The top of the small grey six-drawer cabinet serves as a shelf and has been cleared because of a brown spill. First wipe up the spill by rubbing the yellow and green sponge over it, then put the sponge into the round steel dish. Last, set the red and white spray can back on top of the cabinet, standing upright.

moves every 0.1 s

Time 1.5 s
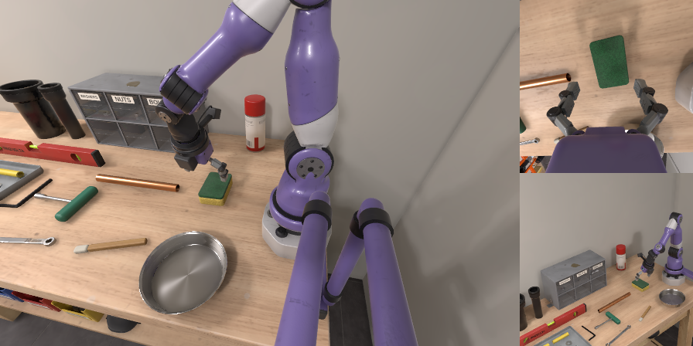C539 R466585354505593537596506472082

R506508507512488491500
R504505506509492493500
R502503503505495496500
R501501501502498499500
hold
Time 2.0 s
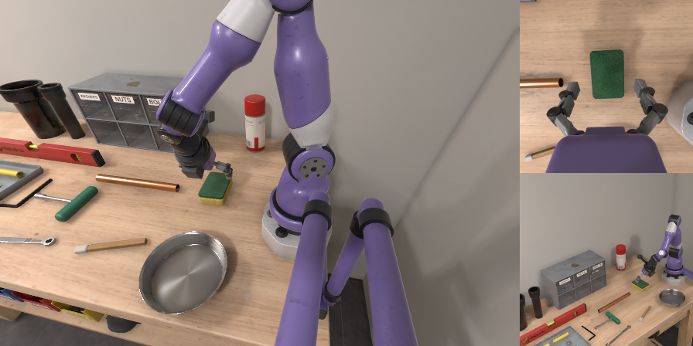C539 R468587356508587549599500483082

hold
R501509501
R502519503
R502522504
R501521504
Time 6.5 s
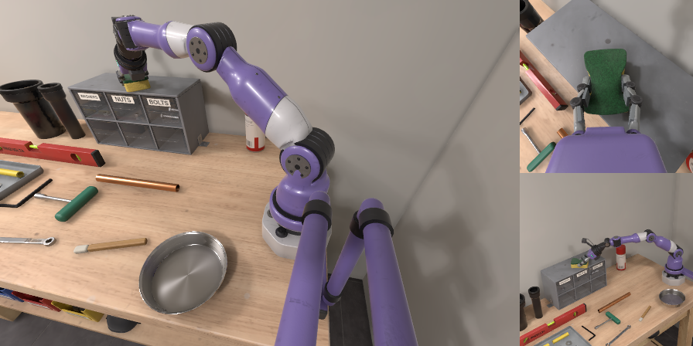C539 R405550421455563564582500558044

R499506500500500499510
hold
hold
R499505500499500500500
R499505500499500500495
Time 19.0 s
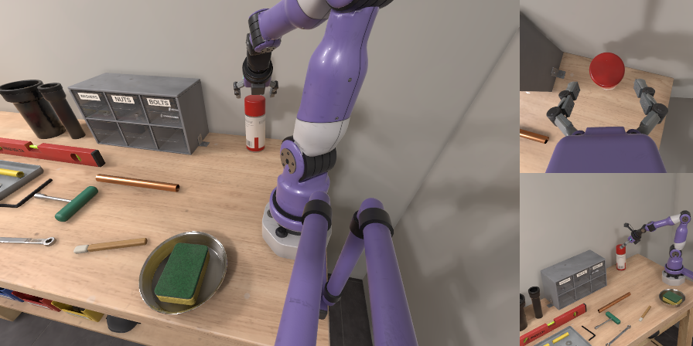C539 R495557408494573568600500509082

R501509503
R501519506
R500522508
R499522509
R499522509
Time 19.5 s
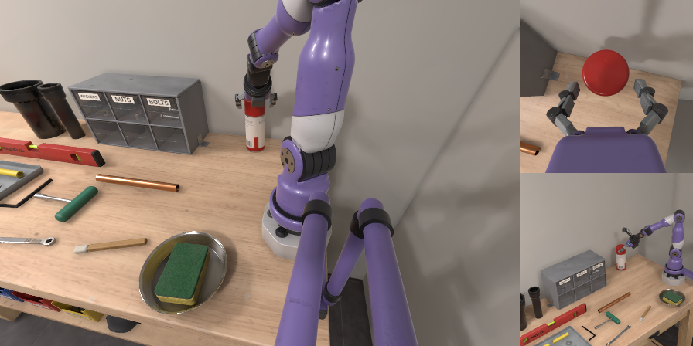C539 R495566411494573568600500509082

R500521508
R500519507
R499516506
R499509503
R500502501
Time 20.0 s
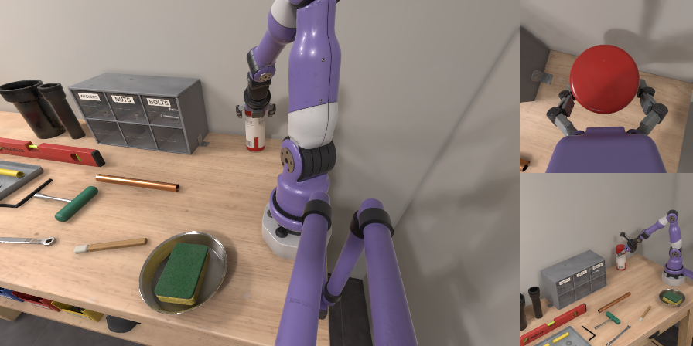C539 R494575415494573568600500509082

hold
hold
R500500500500500500472
hold
hold
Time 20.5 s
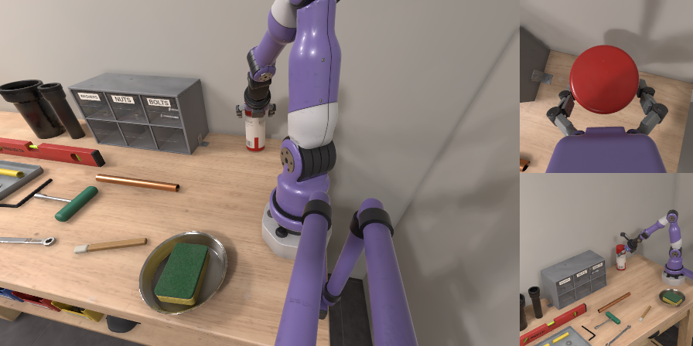C539 R494575415494573569600500509082

hold
hold
hold
hold
hold
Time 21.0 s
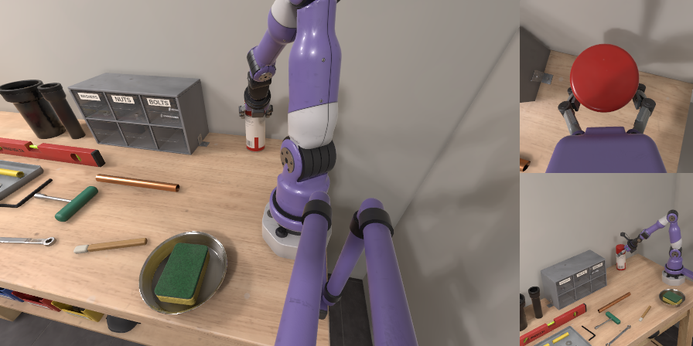C539 R494575415494572569600500509065

hold
hold
R500499500
R499488501
R498474502
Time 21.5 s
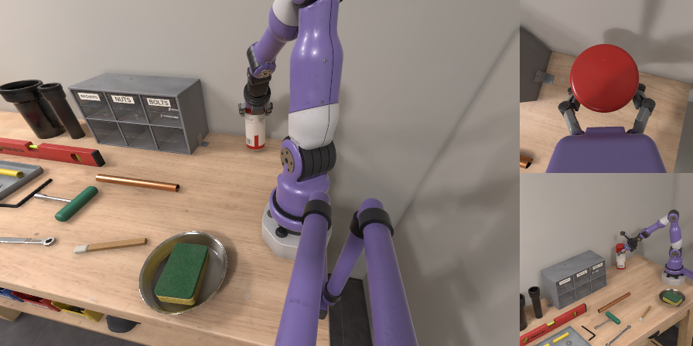C539 R494573415494573568600500509065

R494461504500499500500
R490451506501497500500
R489446507501496500500
R490445506501496500500
R492445505501495501500
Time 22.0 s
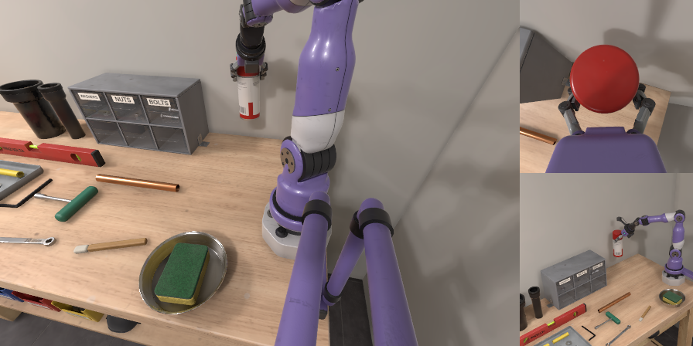C539 R490547417491573567599500514065

R492445504501494501500
R488448504501492500500
R481453504501490500500
R468465505501489500500
R457478505501488501500
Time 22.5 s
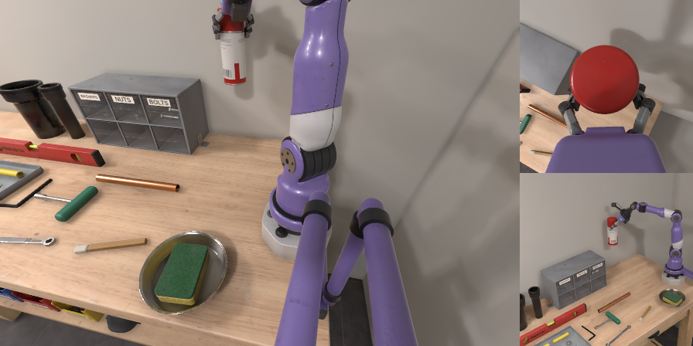C539 R480521419480574565595500530065

R452489505501487501500
R451495505501487501500
R450498504501488501500
R450498504501488501500
R450498504501488501500
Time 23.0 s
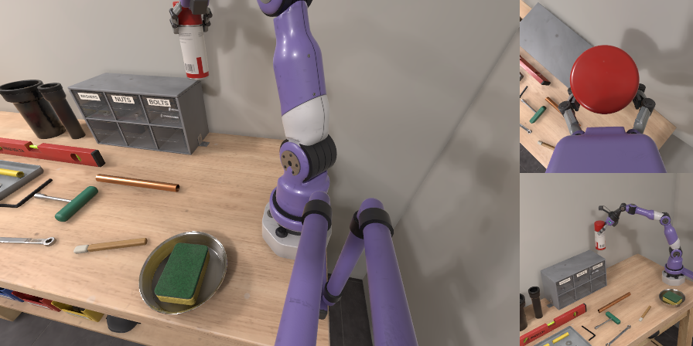C539 R450518422464573557585500553065

R450499504501488501500
R452501504501488501500
R457503504501489501500
R471510503501493501500
R486515502501497501500
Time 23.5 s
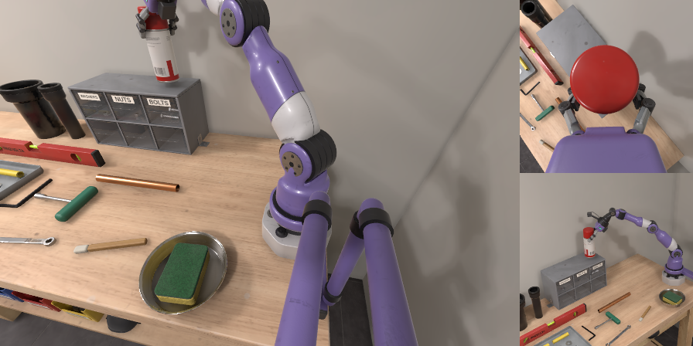C539 R429521424454573551574500567065

R495510500
hold
hold
hold
R500501501
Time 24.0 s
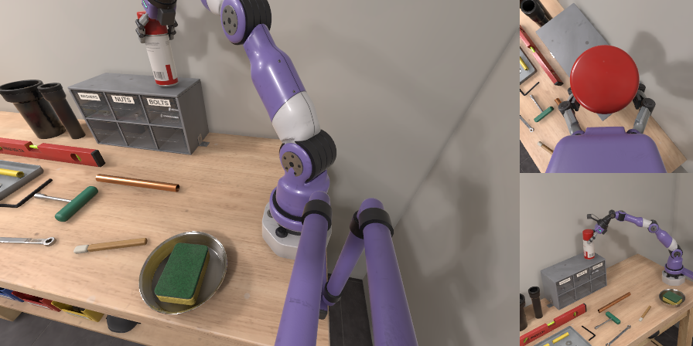C539 R429523424453572551574500568065

R500503501
R500504500
R500504500
R500504500
R501505499
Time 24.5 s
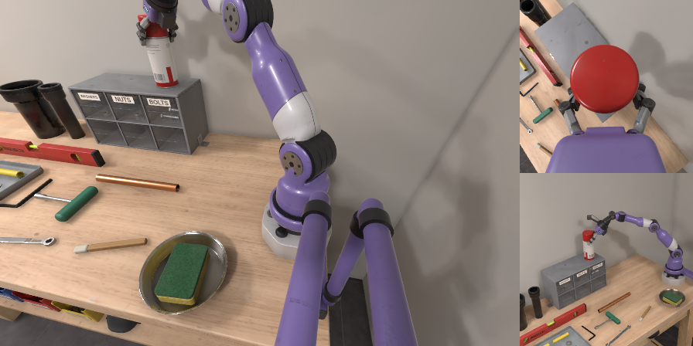C539 R428525424453572551574500568065

R500499500
R500499500
hold
hold
hold
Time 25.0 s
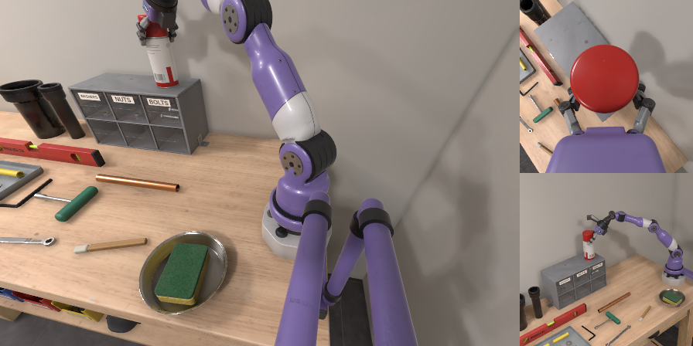C539 R428525424453572551574500568065

hold
R500500500500500500517
hold
hold
hold
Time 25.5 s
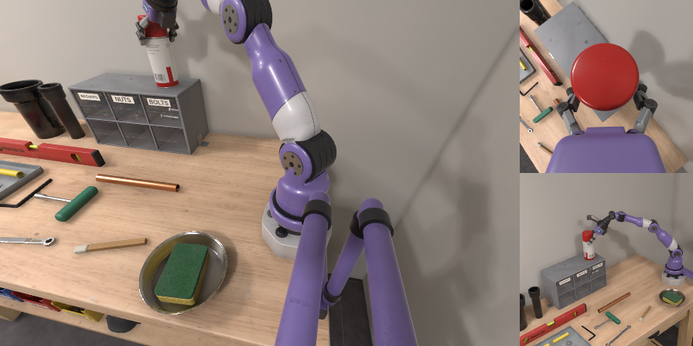C539 R428525424453572551574500568068

hold
hold
R503497497
R509491490
R515483484
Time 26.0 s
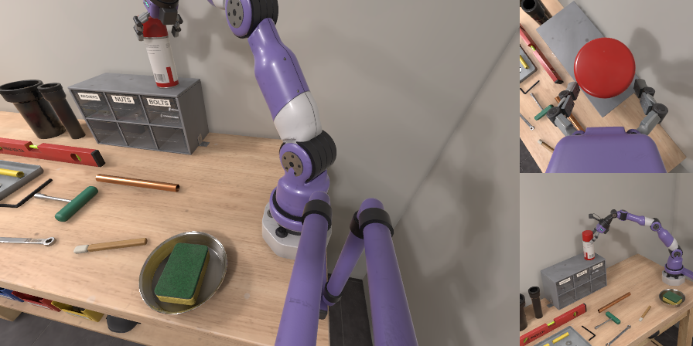C539 R431522421453572551574500568082

R519478479
R522476477
R522476477
R519478479
R515483484
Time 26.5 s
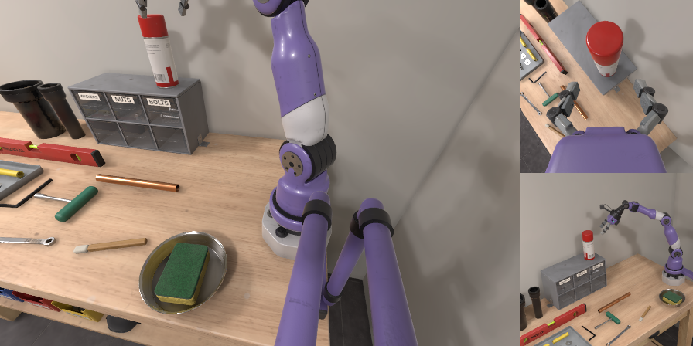C539 R442509409453572551574500568082

R509490490
R504496496
hold
hold
hold
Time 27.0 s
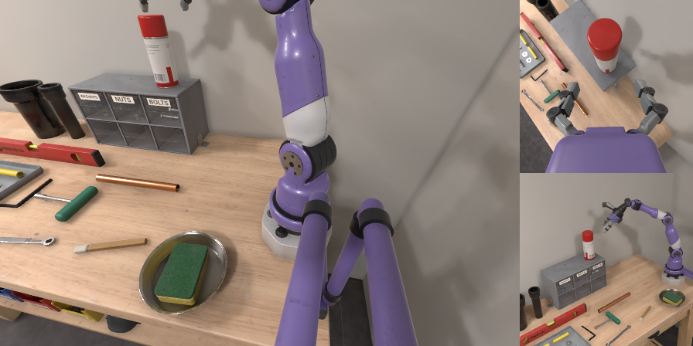C539 R444507408453572551574500568082

hold
hold
hold
hold
hold
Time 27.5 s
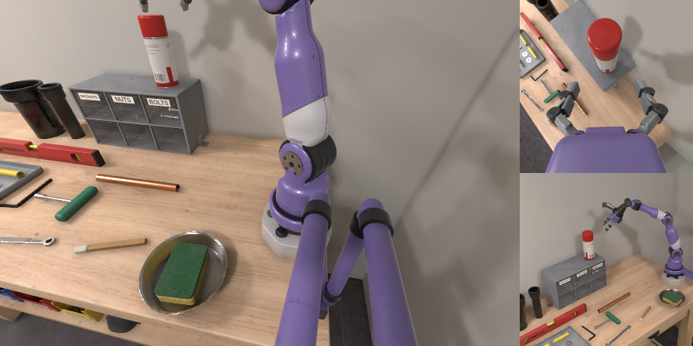C539 R444507408453572551574500568082

hold
hold
hold
hold
hold
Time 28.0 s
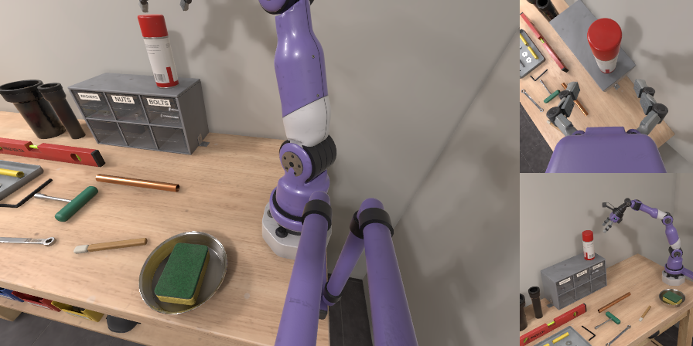C539 R444507408453572551574500568082

hold
hold
hold
hold
hold
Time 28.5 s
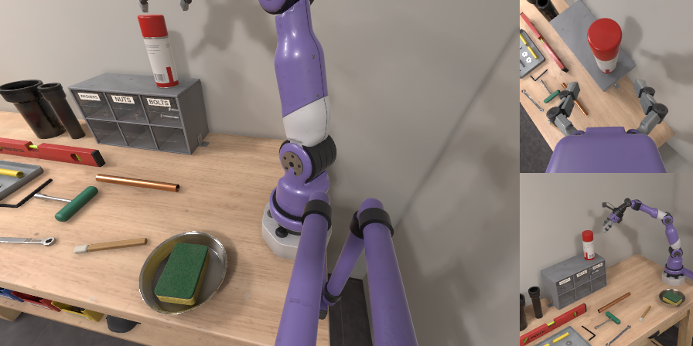C539 R444507408453572551574500568082

done
